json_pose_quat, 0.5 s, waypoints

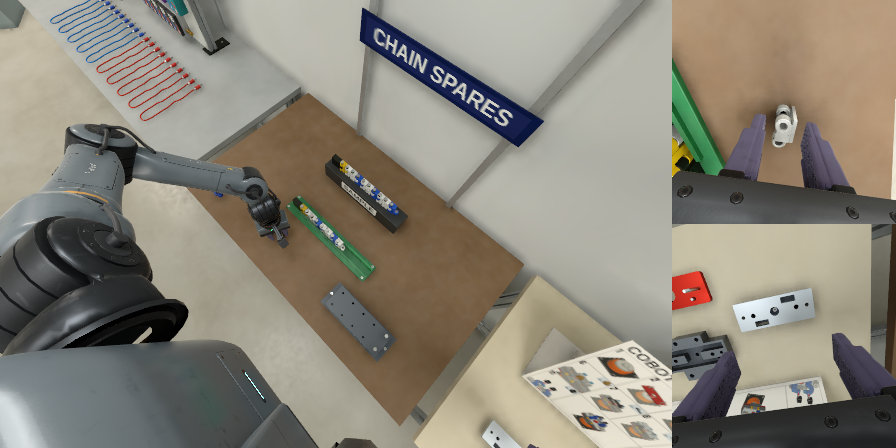R 340 -486 187, 0 0 -100, 0 100 0, 94. L 265 400 41, 0 0 -100, -92 39 0, 38. Base. Head 47 69. Camera 198 41 920, 25 26 -93, 73 -68 0
{"right": {"position": [0.340, -0.486, 0.187], "rotation": [0.000, 0.000, 1.000, 0.000], "gripper": 0.094}, "left": {"position": [0.265, 0.400, 0.041], "rotation": [0.002, 0.553, -0.833, -0.001], "gripper": 0.038}, "base": [0.000, 0.000, 0.000], "head": [0.818, 1.199]}

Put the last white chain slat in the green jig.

{"right": {"position": [0.340, -0.486, 0.186]}, "left": {"position": [0.265, 0.399, 0.039], "rotation": [0.001, 0.548, -0.837, 0.000], "gripper": 0.000}}
